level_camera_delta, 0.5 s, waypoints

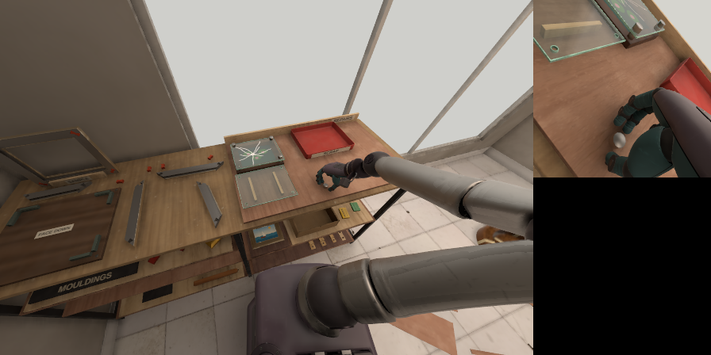R 246 587 447, 0 100 0, -62 0 78, 33, tips 16 24 124, 24 73 125, 6 71 125, -10 41 60, -22 40 54. Base. Camera 613, 0 77 64, 100 0 0

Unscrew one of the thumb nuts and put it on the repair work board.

R500469500500500500475t502522494i498492499m499490497r500500503l501500501
